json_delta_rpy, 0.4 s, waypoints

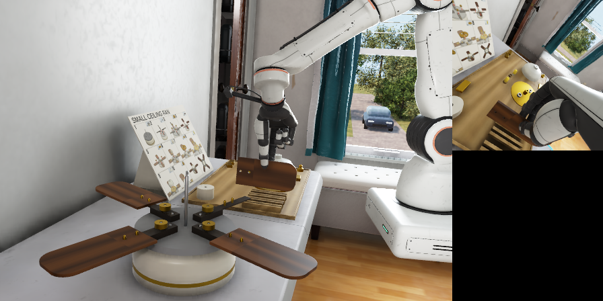R 486 -104 139, 0 1 -100, -18 -98 -1, 0, tips 22 57 176, 33 78 178, 9 78 178, -14 60 80, -31 59 73. Base. Camera 497 1046 432, 9 -97 -23, -99 -10 5

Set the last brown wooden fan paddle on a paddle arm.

{"arm": {"position": {"x": 0.3, "y": 1.6, "z": 2.5}, "rotation": {"roll": 0.4, "pitch": 1.2, "yaw": 0.2}, "thumb": {"thumb_x": 1.7, "thumb_y": 16.5, "thumb_z": -5.6}, "index": {"index_x": -1.6, "index_y": -8.2, "index_z": -3.1}, "middle": {"middle_x": -0.7, "middle_y": -7.9, "middle_z": -3.4}, "ring": {"ring_x": -0.6, "ring_y": 1.1, "ring_z": -0.2}, "little": {"little_x": 0.4, "little_y": 0.3, "little_z": -0.3}}}
